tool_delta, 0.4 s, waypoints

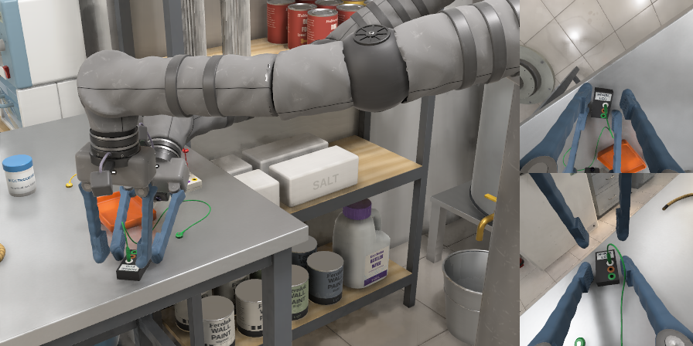R -198 553 882, -14 50 -85, -99 0 16, 45. L -208 522 827, -5 100 -1, -99 -5 16, 46. Camera 576, -1 43 90, 100 2 0

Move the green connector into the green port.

R500501471499500501509 L492497533501500500500
